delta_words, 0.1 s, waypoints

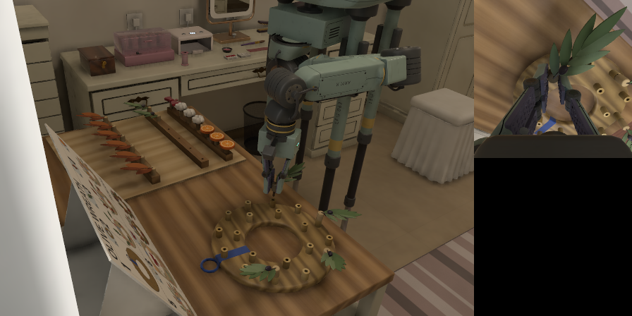R 120 586 840, 1 100 0, 92 -1 -39, 14. Base. Camera 672, 3 52 85, 100 -5 0

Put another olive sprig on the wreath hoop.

R down 26 near 1 ccw 1 close 14 B500500500
